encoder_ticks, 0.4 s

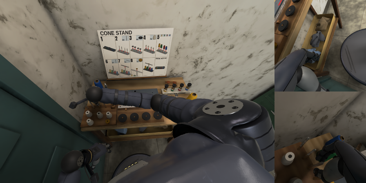R joints 40 13 -56 97 10 -87 55, 550 -11 95, 0 -1 -100, 100 3 0, 18, tips 15 30 124, 23 63 125, 6 63 125, -10 40 66, -21 39 60. L joints -15 14 -25 123 20 -88 -38, 267 97 -22, -13 25 -96, -34 90 28, 96, tips 15 12 123, 21 -106 124, 4 -106 125, -13 -107 122, -28 -104 102. Torso joints 737. Base. Head -33 52. Camera 113 -40 661, 52 -33 -79, -54 -84 0
2499,2195,1406,3146,2159,1062,2673,18,15,30,124,23,63,125,6,63,125,-10,40,66,-21,39,60,1875,2206,1762,3450,2277,1045,1618,96,15,12,123,21,-106,124,4,-106,125,-13,-107,122,-28,-104,102,737,0,0,2048,1677,2641

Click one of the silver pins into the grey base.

2499,2195,1406,3146,2159,1062,2673,4,15,37,124,23,57,125,6,53,126,-10,40,66,-21,39,60,1875,2206,1761,3450,2277,1045,1618,96,15,12,123,21,-106,124,4,-106,125,-13,-107,122,-28,-104,102,737,0,0,2048,1679,2641
